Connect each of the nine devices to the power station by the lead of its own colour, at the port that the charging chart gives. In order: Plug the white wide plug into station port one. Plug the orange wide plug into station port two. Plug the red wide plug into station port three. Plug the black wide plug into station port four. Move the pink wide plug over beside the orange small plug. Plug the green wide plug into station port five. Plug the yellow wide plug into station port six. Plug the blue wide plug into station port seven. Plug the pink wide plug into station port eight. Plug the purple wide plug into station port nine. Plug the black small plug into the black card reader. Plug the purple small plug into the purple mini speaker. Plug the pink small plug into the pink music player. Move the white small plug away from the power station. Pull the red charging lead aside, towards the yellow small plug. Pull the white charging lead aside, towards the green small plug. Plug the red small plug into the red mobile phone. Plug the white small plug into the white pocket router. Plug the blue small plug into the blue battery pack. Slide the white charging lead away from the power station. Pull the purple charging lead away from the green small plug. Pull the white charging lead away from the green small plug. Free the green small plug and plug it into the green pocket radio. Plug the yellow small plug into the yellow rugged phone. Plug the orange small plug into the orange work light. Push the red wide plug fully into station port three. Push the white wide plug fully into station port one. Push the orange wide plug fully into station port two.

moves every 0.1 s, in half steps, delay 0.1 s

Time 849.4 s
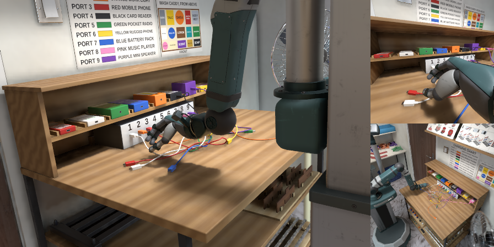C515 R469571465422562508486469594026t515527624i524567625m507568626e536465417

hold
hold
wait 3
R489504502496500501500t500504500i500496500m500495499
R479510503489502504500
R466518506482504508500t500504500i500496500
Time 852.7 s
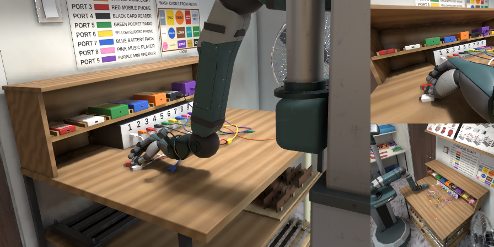C515 R456580463415553504486471595011t517535624i524561626m507561626e529481417

Rt497502501i500494500m500494500
hold
Rt497503500i500494499m500494499
R500504498t497498500i500493500m500500499
Rt497505498i499498499m500496498
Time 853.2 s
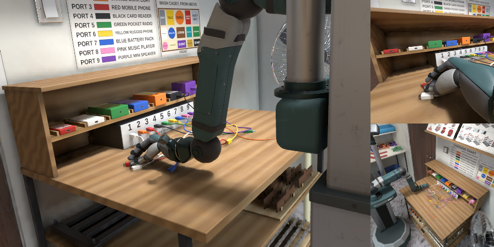C515 R456581463416553505485467593004t518537625i524555626m507558626e529481417

Rt498512496i498496498m499492497
Rt499518493i498494496m499489495
Rt499517493m499489495
Rt499515494m499488495
Rm499488494
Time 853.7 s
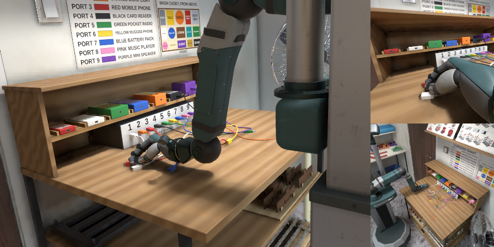C515 R456581462415553505485467593000t518541623i523551624m507558626e529481417

hold
hold
R500474500
R500450500
R500454500
